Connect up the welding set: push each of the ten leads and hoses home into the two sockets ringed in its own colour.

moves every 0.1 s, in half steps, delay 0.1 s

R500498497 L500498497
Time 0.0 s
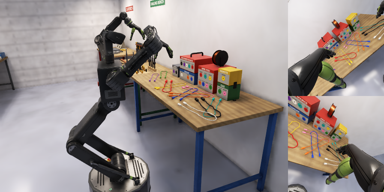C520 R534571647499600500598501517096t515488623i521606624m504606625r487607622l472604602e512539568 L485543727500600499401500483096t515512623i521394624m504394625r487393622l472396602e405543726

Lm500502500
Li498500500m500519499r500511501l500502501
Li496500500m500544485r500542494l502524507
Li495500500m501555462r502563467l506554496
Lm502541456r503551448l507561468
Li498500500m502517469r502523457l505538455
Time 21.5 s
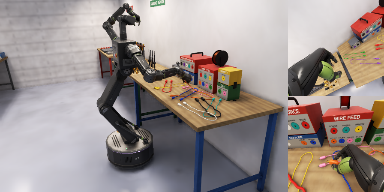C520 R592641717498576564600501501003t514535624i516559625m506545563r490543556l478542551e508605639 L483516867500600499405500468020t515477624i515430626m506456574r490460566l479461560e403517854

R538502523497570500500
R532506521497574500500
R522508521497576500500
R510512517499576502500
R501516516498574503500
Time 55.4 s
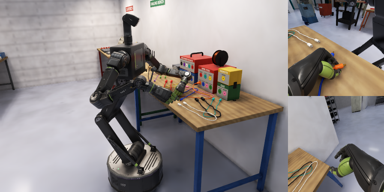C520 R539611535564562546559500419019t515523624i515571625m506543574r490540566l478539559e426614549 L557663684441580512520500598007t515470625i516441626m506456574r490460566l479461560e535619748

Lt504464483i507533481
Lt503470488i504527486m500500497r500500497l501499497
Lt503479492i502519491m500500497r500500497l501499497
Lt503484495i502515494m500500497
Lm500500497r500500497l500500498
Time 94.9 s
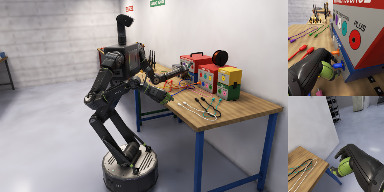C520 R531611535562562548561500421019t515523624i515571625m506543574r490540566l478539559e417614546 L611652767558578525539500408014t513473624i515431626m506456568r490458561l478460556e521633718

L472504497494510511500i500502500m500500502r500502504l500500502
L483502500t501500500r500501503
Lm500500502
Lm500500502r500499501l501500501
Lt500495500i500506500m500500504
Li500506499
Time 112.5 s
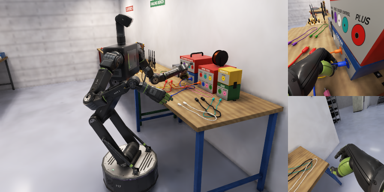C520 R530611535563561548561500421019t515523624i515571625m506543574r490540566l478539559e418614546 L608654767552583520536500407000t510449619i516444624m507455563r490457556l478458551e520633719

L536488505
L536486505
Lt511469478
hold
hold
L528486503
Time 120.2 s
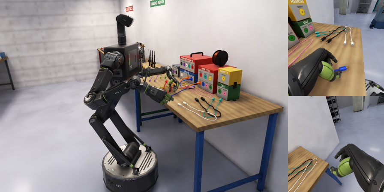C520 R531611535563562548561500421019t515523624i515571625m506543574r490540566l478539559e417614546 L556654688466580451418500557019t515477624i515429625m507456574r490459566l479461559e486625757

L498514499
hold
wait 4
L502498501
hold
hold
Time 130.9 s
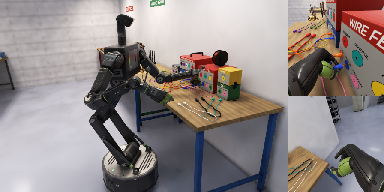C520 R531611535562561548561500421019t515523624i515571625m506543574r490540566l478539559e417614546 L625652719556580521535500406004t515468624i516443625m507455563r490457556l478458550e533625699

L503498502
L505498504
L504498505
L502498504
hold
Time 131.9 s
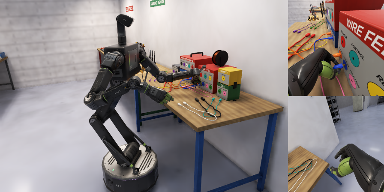C520 R531611535563561548561500421019t515523624i515571625m506543574r490540566l478539559e417614546 L626652719555581521535500406004t515467624i516443625m507455563r490457556l478458550e535624699

L511498506
L514498505
L515500506
L512500504
hold
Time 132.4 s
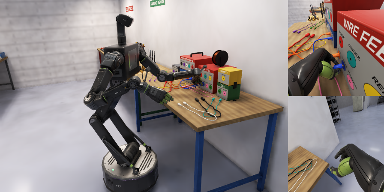C520 R531611535563561548561500421019t515523624i515571625m506543574r490540566l478539559e417614546 L628652720554581521536500407004t514467624i516442625m507455563r490457556l478458550e537622699

L508498503
hold
Lt509466483
L510500503
L513500502
L518498503
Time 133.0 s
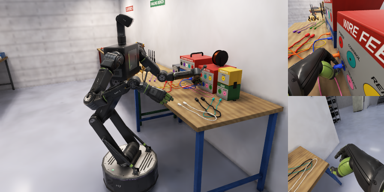C520 R531611535563561548561500421019t515523624i515571625m506543574r490540566l478539559e417614546 L628652720554581521536500407004t514467623i516442625m507455563r490457556l478458550e537622699

L521498505
L521498505t505467485i507534482
hold
hold
hold
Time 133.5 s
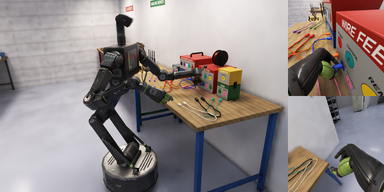C520 R530611535563561548561500421019t515523624i515571625m506543574r490540566l478539559e417614546 L629652720554581521536500407003t511465623i516441625m507455563r490457556l478458550e538620699

L519500501
L522500501
L523500502
L526500502
hold
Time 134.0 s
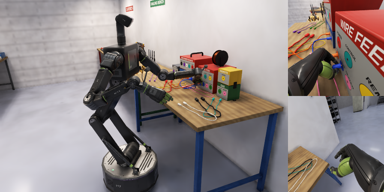C520 R530611535563561548561500421019t515523624i515571625m506543574r490540566l478539559e418614546 L630652720554582521536500407002t509464622i515440626m507455563r490457556l478458550e539619698

hold
hold
hold
hold
R512498511498500503500t500497500i500502500 L510500503
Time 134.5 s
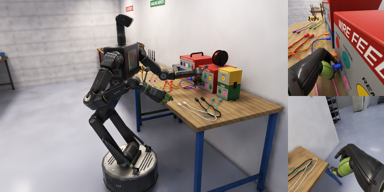C520 R530611535563561548561500421019t515523624i515571625m506543574r490540566l478539559e418614546 L631652720554581521536500407002t508464622i515440626m507455563r490457556l478458550e540619698

R524498525494500508500 L503500502
R540496547488498516500 L500498503
R551494562485498521500 L496496502t507476490i505528487
R548492563485500521500 L496496502t502491497i502510497
R540492554485500517500 L496496502t499501500i499499500
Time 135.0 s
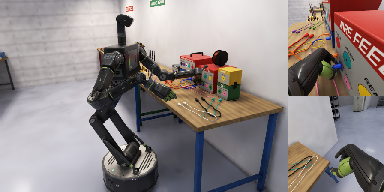C520 R538611543555571543561501421023t515520624i515573625m506543574r490540566l478539559e426611540 L630652720555581521535500406003t510465623i516440626m507455563r490457556l478458550e538621699

R525494541489500512500 L488486499t499503500i499497500
R514494528494500508500 L475474494t500504500i499495500
R505496514 L453456486t503510500i499489499m500502503r500502504l501502504
L434440481500502500500t504509501i499492499m500501503r500501504l500501503
L423436493501514498500t504506501m499501507r500502507l501502506e449542525
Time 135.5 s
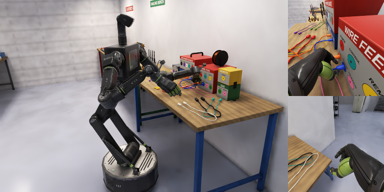C520 R544611552548580537561500421023t515520624i515573625m506543574r490540566l478539559e440610537 L625646719555581520535500406012t510471623i515434626m507455564r490458557l478459551e534624699

L421442509502530497500t503502501m499500506l500501503
L431458533501546496500m500500506r500500504
L440474550499558494500i500501500m500500502r500500502l500500502
L447480558500564493500m500500502r500500502e405530609
L450482558499564492500m500500502e401514614
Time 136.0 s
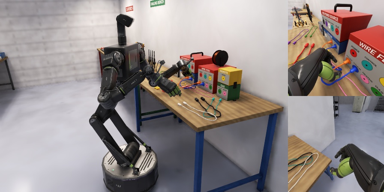C520 R544611552548580537561500421023t515520624i515573625m506543574r490540566l478539559e440610537 L607633722562579502503499400020t514477624i515429625m506457572r490459564l478461557e515637713

L451480556499564492500r500500501l501500502e400498612
L448480554497564490500m500500502r500500501e399484610
L446478550496564492500e401470604
L446476547495562494500e406454597
L444472543494562495500e415444589
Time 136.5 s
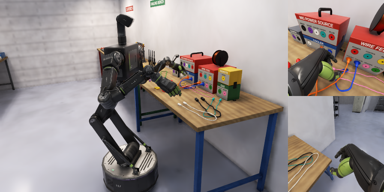C520 R544611552548580537561500421023t515520624i515573625m506543574r490540566l478539559e441610537 L593628736557574464446500416019t514477624i515429625m506457574r490460566l479461559e488635743

L443468533491562496500e428442574
L446462502491560496500
L445462474492554494500
L423478473491538496500
L398496490490522497500
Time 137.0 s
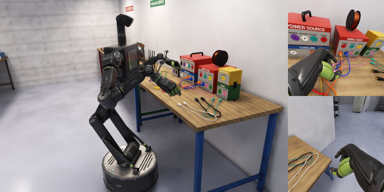C520 R544611552548580537561500421023t515520624i515573625m506543574r490540566l478539559e441610537 L577619739532568434410500456019t514477624i515429625m506457574r490460566l479461559e471622760

L384510509490508497500
L382516525490502497500
L385520532491500498500
L393520533491498498500
L410518528491498498500
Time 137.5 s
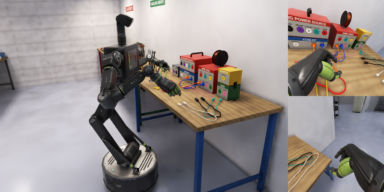C520 R544611552548580537561500421023t515520624i515573625m506543574r490540566l478539559e441610537 L547621742529561427407501464019t514477624i515429625m506457574r490460566l479461559e445622747

L426516523493500500500
L449512515
L471506509497500500500
L489502504
hold
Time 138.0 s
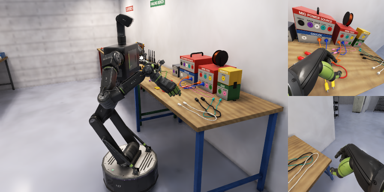C520 R544611552548580537561500421023t515520624i515573625m506543574r490540566l478539559e441610537 L529624747531558424407500463019t514477624i515429625m506457574r490460566l479461559e433620736

hold
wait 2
L501502498
L504502498
L504500498
hold
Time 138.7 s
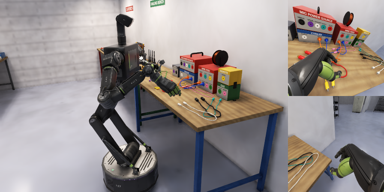C520 R544611552548580537561500421023t515520624i515573625m506543574r490540566l478539559e441610537 L529624747530557424407500463019t514477624i515429625m506457574r490460566l479461559e433620735

hold
hold
B499502502
B498508509
B496517518
B493527528
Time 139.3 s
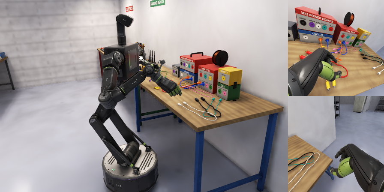C520 R546611555547580538562501422023t515520624i515573625m506543574r490540566l478539559e442610538 L528624750532558425408500461019t514477624i515429625m506457574r490460566l479461559e432620737

B490536536
B487543544
B485549551
B483554557
B482558561
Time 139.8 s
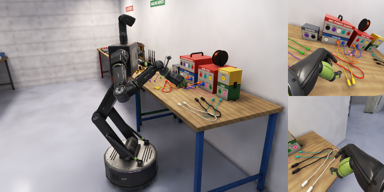C520 R562611595540580545574500433023t515520624i515573625m506543574r490540566l478539559e460610559 L513624784543558431415500447019t514477624i515429625m506457574r490460566l479461559e422620754

B480561563
B480563565
B480563566
B480561565
B481559563
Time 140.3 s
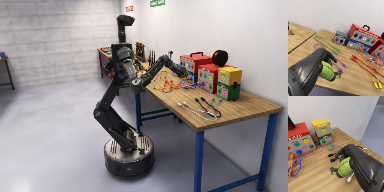C520 R573611659528580553588500453023t515520624i515573625m506543574r490540566l478539559e483610598 L480624830559557443431500428019t514477624i515429625m506457574r490460566l479461559e399620778

B482556559
B484551553
B487545546
B489538540
B491529531
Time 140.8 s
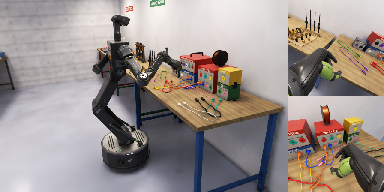C520 R569610712517580558596500471023t515520624i515573625m506543574r490540566l478539559e495610636 L444624862569557456447500415019t514477624i515429625m506457574r490460566l479461559e374620794

B494521522
B497512512
hold
hold
hold
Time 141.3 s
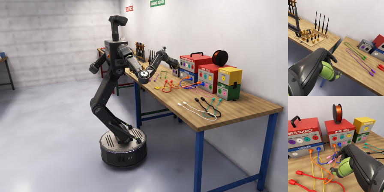C520 R567610726514580558597500477023t515520624i515573625m506543574r490540566l478539559e496610649 L433624868572557460452500413019t514477624i515429625m506457574r490460566l479461559e365620798

hold
hold
R500498517
R499498534
R499498562
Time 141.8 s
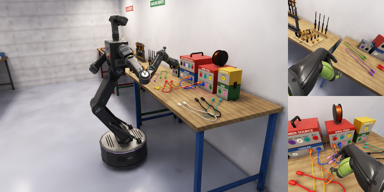C520 R567610728514580559597500477023t515520624i515573625m506543574r490540566l478539559e497610650 L433624868572557460451500413019t514477624i515429625m506457574r490460566l479461559e365620798

R500498587500498500500
R500502604
R500510612
R498526608498498499500
R497544602
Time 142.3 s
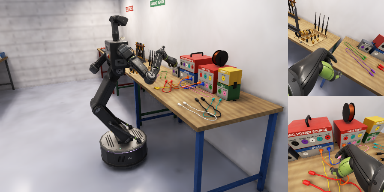C520 R567612753513580559598500478023t515520624i515573625m506543574r490540566l478539559e509617670 L433624868572557460451500413019t514477624i515429625m506457574r490460566l479461559e365620798

R496564589
R496578579
R497586572e480530545
R497590568
R499592559
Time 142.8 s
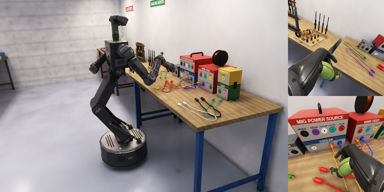C520 R566632776513580558598500479023t515520624i515573625m506543574r490540566l478539559e508625688 L433624868572557460451500413019t514477624i515429625m506457574r490460566l479461559e365620798

R498592550
R499582534
R503568520
R504548508e492506504
R503528502
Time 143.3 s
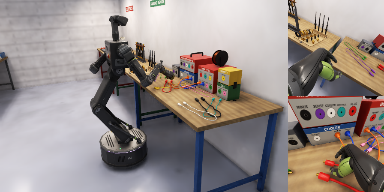C520 R566654787513580558598500478023t515520624i515573625m506543574r490540566l478539559e501632697 L433624868572557460451500413019t514477624i515429625m506457574r490460566l479461559e365620798

R501512498
hold
hold
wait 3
R504498495
hold
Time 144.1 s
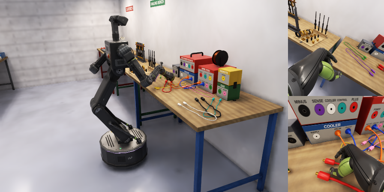C520 R566656787513580559598500478023t515520624i515573625m506543574r490540566l478539559e501632697 L433624868572557460451500413019t514477624i515429625m506457574r490460566l479461559e365620798

hold
hold
R502500501
R505502504500498500500
R507504508500496500500
R507504508500496500500
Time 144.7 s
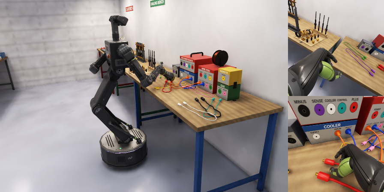C520 R566656787513580559598500479023t515520624i515573625m506543574r490540566l478539559e501632697 L433624868572557460451500413019t514477624i515429625m506457574r490460566l479461559e365620798

R507504508500496500500
R507504508
R507504508500498500500
R505506506502496501500
R505508504
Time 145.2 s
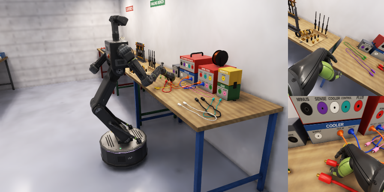C520 R568658790511580559598500482023t515520624i515573625m506543574r490540566l478539559e502631699 L433624868572557460451500413019t514477624i515429625m506457574r490460566l479461559e365620798

R503508502
R503508502
R502510501
R500510500
R500510500
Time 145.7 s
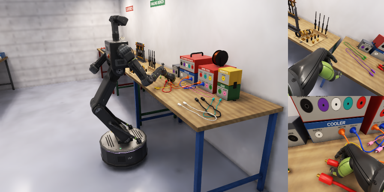C520 R569660791510580559599500483023t515520624i515573625m506543574r490540566l478539559e502631700 L433624868572557460451500413019t514477624i515429625m506457574r490460566l479461559e365620798

R501512498
R501512498
R501510498
R500508500
R501498498
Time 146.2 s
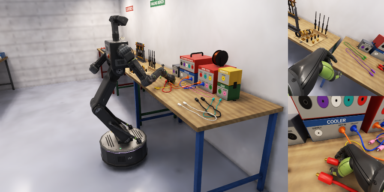C520 R569663791510580560599500483023t516520624i515573625m506543574r490540566l478539559e501631700 L433624868572557460451500413019t514477624i515429625m506457574r490460566l479461559e365620798

Rt499500500i499501500
hold
R501500498
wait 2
R500496497
R500492497
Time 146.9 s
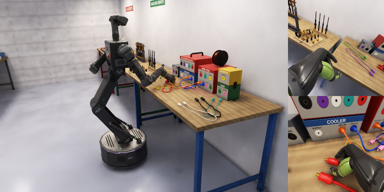C520 R569663791510580559599500483024t515520624i515574625m506543574r490540566l478539559e501632700 L433624868572557460451500413019t514477624i515429625m506457574r490460566l479461559e365620798

R502492497
hold
R501496498
Rt500505500i500495500
hold
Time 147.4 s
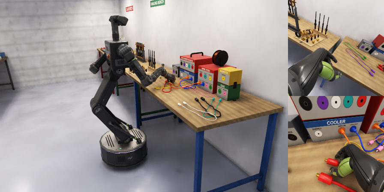C520 R569661791510580559599500483023t515520624i515574625m506543574r490540566l478539559e502631700 L433624868572557460451500413019t514477624i515429625m506457574r490460566l479461559e365620798

Rt500505500i500495500
Rt500504500i500495500
Rt500504500i500495500
Rt500504500i500495500
Rt500505500i500495500
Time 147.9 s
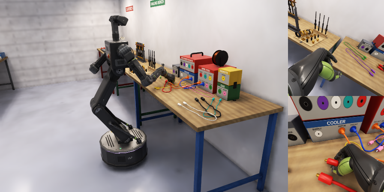C520 R569661791510580559599500483012t515528624i515566625m506543574r490540566l478539559e502631700 L433624868572557460451500413019t514477624i515429625m506457574r490460566l479461559e365620798

Rt500504500i501495500
Rt500506498i501493498
Rt502521492i504478491m500500497r500501498l501501498
Rt504535484i506466483r500500497
Rt505539480i507463479m500500497r500500497l501501497
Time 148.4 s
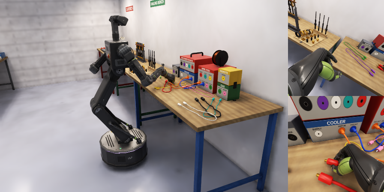C520 R569661791510580559599500483007t515531624i516562625m506543573r490541565l479539558e502631700 L433624868572557460451500413019t514477624i515429625m506457574r490460566l479461559e365620798

Rt505539480m500500497r500500497
Rm500500497r500500497l500500498
Rt505538481m500500497r500500497l500500498
Rm500500497r500500497l500500498
hold
R501498498m500500497r500501497l500501498
R501486498
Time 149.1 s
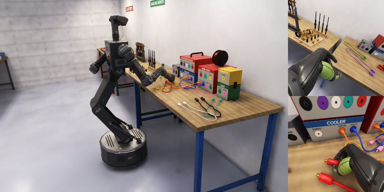C520 R569661791510580559599500483006t515532624i516562625m506544567r490540559l479540554e502631700 L433624868572557460451500413019t514477624i515429625m506457574r490460566l479461559e365620798

R502468497m500500497l500501498
R507442490498502499500m500501498r499501499
R513420480498508499500
R524412461497518500500e528480493
R533416442496526502500i507463479m500501499r500501499l500501499e529478491
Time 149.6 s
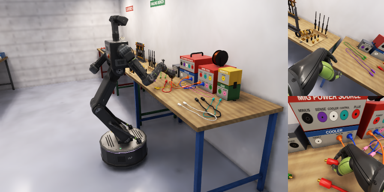C520 R571648788513580558598500479007t515532624i516562625m506545563r490542557l478541552e504630700 L433624868572557460451500413019t514477624i515429625m506457574r490460566l479461559e365620798

R540422433496530502500e528478493
R542430429496532502500e527478497
R544442423495536504500e526478499
R547454420495538504500e524478498
R548472418493538502500e520480497
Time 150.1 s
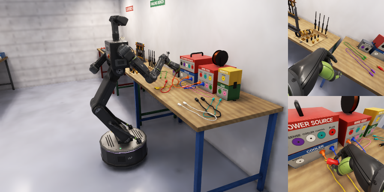C520 R582629769528583549587500450007t515532624i516562625m506545562r490542556l478542551e511624698 L433624868572557460451500413019t514477624i515429625m506457574r490460566l479461559e365620798

R548486421493536502500e515484496
R543494432495532504500e512486497
R533498445498526503500t506538481r500501500e511488498
R521498461497518500500
R513500475497512500500
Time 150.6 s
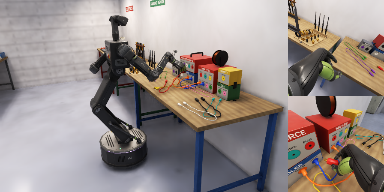C520 R594627751538585536569500427007t516532624i516562625m506545562r490543556l478542551e516619697 L433624868572557460451500413019t514477624i515429625m506457574r490460566l479461559e365620798

R507500488
hold
hold
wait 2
R497498500
hold
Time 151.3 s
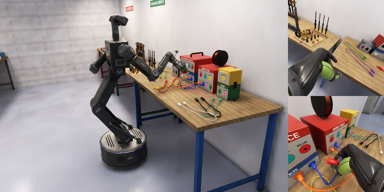C520 R595627748539586534566499425007t516532624i516562625m506545562r490543556l478542551e516619697 L433624868572557460451500413019t514477624i515429625m506457574r490460566l479461559e365620798

hold
hold
B502503501
B505509503
B508514504
B507512503
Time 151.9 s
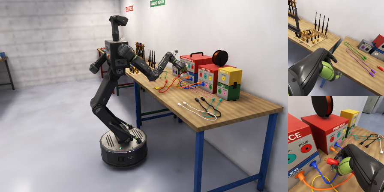C520 R595627750539586534566500425007t516532624i516562625m506545562r490543556l478542551e517619699 L433624869572558461452500412019t514477624i515429625m506457574r490460566l479461559e365620800

hold
hold
hold
hold
R499498502
